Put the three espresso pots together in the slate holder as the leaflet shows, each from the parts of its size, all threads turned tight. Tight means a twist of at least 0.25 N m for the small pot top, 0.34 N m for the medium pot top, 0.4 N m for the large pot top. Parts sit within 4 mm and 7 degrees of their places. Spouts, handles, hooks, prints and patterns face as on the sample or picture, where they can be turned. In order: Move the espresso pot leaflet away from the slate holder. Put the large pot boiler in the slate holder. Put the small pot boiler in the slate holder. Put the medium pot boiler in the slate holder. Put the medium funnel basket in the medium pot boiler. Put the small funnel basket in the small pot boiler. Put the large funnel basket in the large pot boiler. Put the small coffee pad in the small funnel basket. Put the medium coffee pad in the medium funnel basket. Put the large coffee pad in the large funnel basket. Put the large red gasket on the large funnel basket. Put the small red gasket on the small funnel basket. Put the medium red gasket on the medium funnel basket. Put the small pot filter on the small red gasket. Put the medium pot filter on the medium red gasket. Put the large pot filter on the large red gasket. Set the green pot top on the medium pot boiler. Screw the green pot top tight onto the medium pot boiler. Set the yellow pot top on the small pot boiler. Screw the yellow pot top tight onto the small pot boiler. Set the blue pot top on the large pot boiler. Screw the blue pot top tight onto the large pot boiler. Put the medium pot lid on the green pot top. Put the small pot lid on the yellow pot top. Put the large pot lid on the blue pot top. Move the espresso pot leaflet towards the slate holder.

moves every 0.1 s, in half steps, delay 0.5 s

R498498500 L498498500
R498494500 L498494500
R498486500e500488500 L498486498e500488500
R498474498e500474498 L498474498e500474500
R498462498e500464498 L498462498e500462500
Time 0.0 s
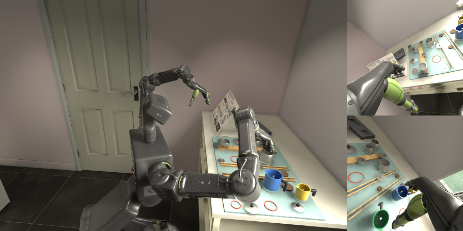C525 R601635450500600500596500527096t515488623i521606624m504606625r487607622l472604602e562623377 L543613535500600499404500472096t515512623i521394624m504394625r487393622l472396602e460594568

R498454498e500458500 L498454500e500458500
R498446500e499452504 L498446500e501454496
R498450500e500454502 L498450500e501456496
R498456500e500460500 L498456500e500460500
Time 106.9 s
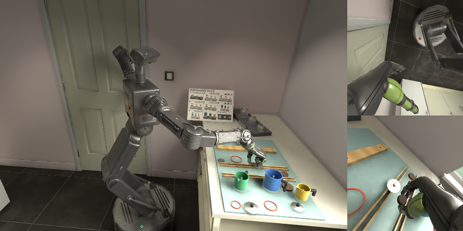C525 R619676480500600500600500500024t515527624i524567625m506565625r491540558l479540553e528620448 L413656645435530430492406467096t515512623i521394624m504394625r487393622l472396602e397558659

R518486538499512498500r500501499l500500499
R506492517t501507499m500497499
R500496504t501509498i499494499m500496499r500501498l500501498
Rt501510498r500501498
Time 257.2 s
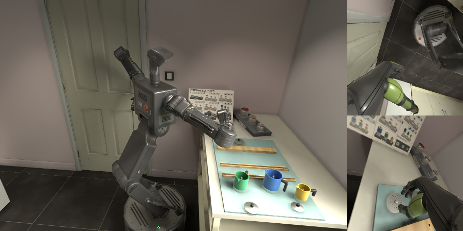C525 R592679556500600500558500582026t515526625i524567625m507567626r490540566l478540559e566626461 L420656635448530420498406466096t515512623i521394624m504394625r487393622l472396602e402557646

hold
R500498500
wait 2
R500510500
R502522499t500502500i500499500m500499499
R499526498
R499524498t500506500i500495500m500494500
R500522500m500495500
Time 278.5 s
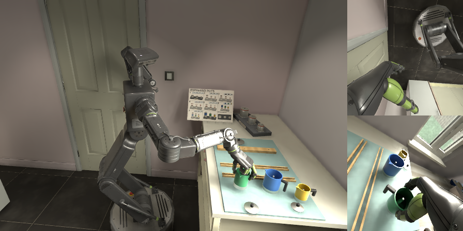C525 R588666442500600500589500455060t515510625i524585626m506584626r490542557l478541552e498614419 L427656637424530443487406469096t515512623i521394624m504394625r487393622l472396602e414557654

R495480479499464498500i500492499m500493499
R495480479500464500500
R496480481500462500500t501514499i499494499m500494499r500500499
R496478481499462498500t501512499m500495499
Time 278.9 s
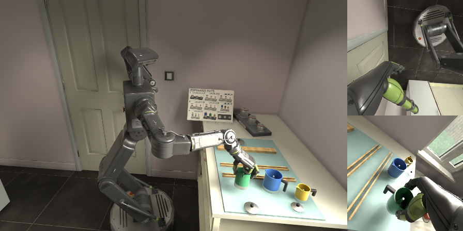C525 R588663438499600500598501483059t515511625i524585626m506584625r490543557l478541551e492607416 L426656637424530443487406469096t515512623i521394624m504394625r487393622l472396602e414557654

R496480481499462498500t501510499i499495500m500496499
R496480481500462500500t500509499i500496500
R495480482500462500500t500508500m500496500
R495480482500462500500r500500501
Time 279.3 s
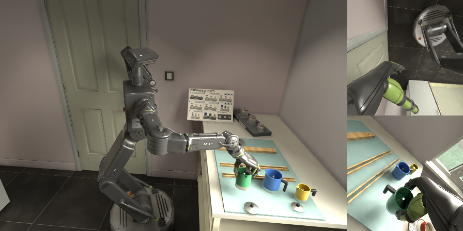C525 R587659433500600500599500511059t515510624i524585625m506584625r490543556l478541551e489604416 L426656637424530443487406469096t515512623i521394624m504394625r487393622l472396602e414557654

R496478481500462500500t500509500
R495480482500464500500t501512499i499494500m500495499
R495480482499464498500t501513499m500494499r500500499
R496480481497462500500t501514499i499493500
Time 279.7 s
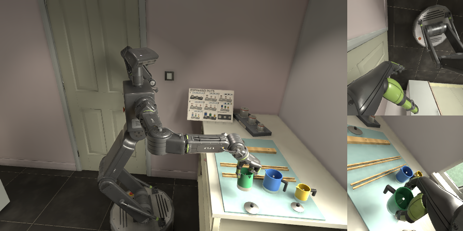C525 R586656428500600500592500539060t515510624i524585625m506584625r490543556l478541551e490605416 L426656637424530443487406469096t515512623i521394624m504394625r487393622l472396602e414557654

R496480481498462501500t501513499
R497482482498466501500t501512499
R497484485498472501500i500494500r500501500l500501500
R496486491500478500500
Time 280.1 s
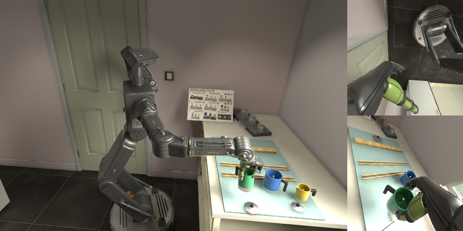C525 R585652424500600501578499563059t515510624i524585625m506584625r490543557l478541551e495609417 L426656637424530443487406469096t515512623i521394624m504394625r487393622l472396602e414557654

R496490498500488500500t500511499
Ri499494500
hold
hold
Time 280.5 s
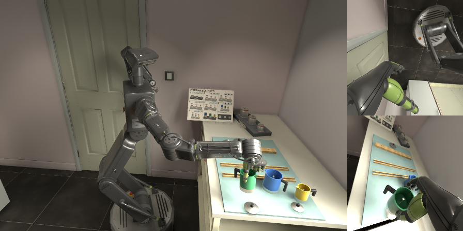C525 R585649419500600500559500581059t515510625i524585625m506584625r490543556l478542551e505614422 L427656637424530443487406469096t515512623i521394624m504394625r487393622l472396602e414557654

hold
R498494501499498498500
B501500502
R498496501500500500500 B505501509
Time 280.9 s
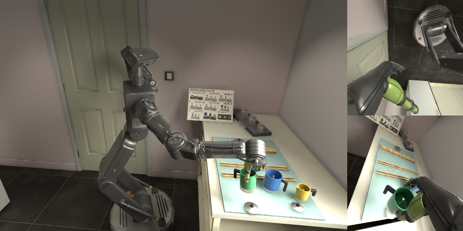C525 R584648419500600501555500584059t515510624i524585625m506584625r490543556l478542551e507615424 L427656637424530443487406469096t515512623i521394624m504394625r487393622l472396602e414557654

R500496503 B510503520
B516505531
B521506541
B526507549
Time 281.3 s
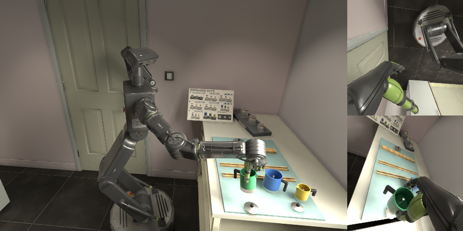C525 R585648419500600500554500584059t514510624i524585625m506584625r490543556l478542551e508615424 L426656637424530443487406469096t515512623i521394624m504394625r487393622l472396602e413557654

B529509557
B532510563
B535511569
B538512573
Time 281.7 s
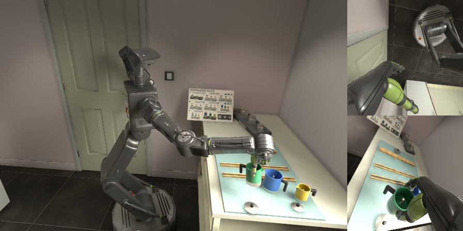C525 R600648435500600500547500589059t514510624i524585625m506584625r490543556l478542551e524615433 L423656638429530436489406468096t515512623i521394624m504394625r487393622l472396602e410558654

B539513577
B539513578
B539513578
B539513577
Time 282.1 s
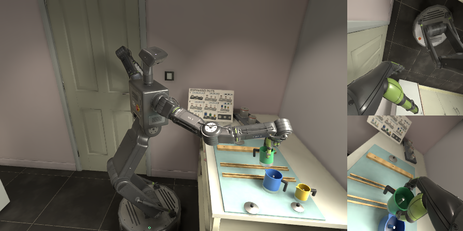C525 R631648475500600500529500596059t514510624i524585625m506584625r490543556l478542551e555615459 L418656641443530424496406466096t515512623i521394624m504394625r487393622l472396602e401557654

B538513574
B536512570
B533510565
B529509558
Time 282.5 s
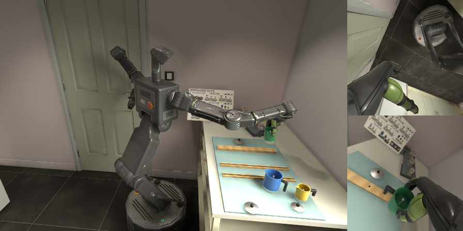C525 R656648532500600500505500600059t514510624i524585625m506584625r490543556l478542551e587615498 L411656643462530412504406466096t515512623i521394624m504394625r487393622l472396602e391557651

B525508550
B521506541
B516504532
B511503522
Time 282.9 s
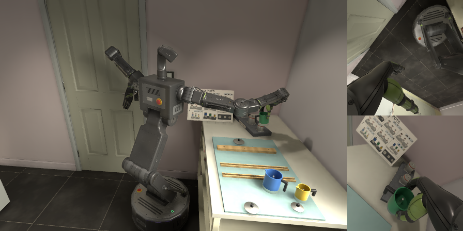C525 R667648589500600500483500599059t514510624i524585625m506584625r490543556l478542551e607615540 L403656643482530406511406468096t515512623i521394624m504394625r487393622l472396602e382557646

B506502511
Rt502512499
hold
hold
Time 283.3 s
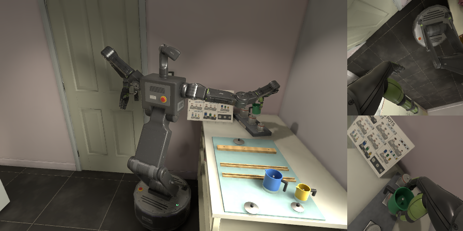C525 R668648623500600500471500596059t514510624i524585625m506584625r490543556l478542551e614615566 L399656642495530405515406470096t515512623i521394624m504394625r487393622l472396602e378557642

hold
Rt500511499m500495499
hold
hold
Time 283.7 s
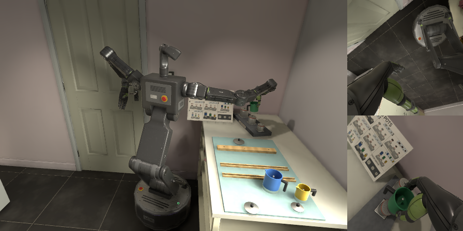C525 R667648627500600500469500595059t515510624i524585625m506584625r490543556l478542551e615615571 L398656642497530405516406470096t515512623i521394624m504394625r487393622l472396602e377557642

hold
hold
R493508494
R488522490
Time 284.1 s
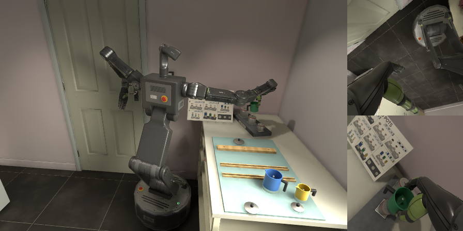C525 R667648627500600500469500595059t515510624i524585625m506584625r490543556l478542551e615615571 L398656642497530405516406470096t515512623i521394624m504394625r487393622l472396602e377557642

R489526488
R490524491
R493520496500502500500
R496516499
